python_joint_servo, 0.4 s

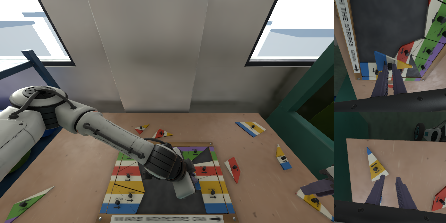R joints 70 109 -90 116 -93 68 13, 261 -527 80, 4 0 -100, 11 99 0, 31. L joints 88 12 -111 121 56 -52 -133, 305 -101 77, 13 -45 -88, 96 27 1, 11. Torso joints 389. Base. Head 0 42. Camera 153 0 565, 74 0 -67, 0 -100 0
right.servo_j([1.224, 1.909, -1.579, 2.022, -1.622, 1.184, 0.233])
right.gripper.move(0.031)
left.servo_j([1.536, 0.216, -1.930, 2.117, 0.972, -0.913, -2.322])
left.gripper.move(0.011)
torso.move(0.389)
base.move(0.000, 0.000, 0.000)
head.move(0.001, 0.733)

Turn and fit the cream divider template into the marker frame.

right.servo_j([1.185, 1.897, -1.618, 1.841, -1.564, 1.138, -0.055])
left.servo_j([1.493, 0.130, -1.976, 2.143, 0.922, -0.888, -2.363])
left.gripper.move(0.000)
